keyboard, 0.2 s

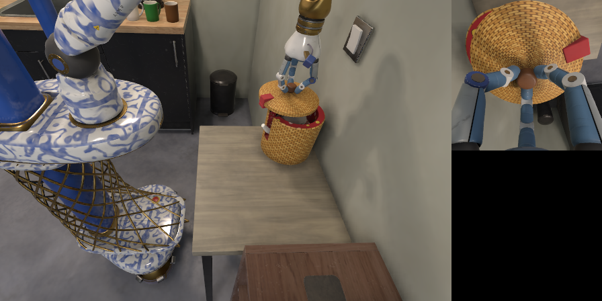R 202 344 578, -1 100 -1, -82 0 58, 21, tips 0 -19 146, 16 10 147, -15 9 146. Base. Camera 591, 3 73 68, 100 -4 0

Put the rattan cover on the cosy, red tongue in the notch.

> d24 f10 w1 e3 x15
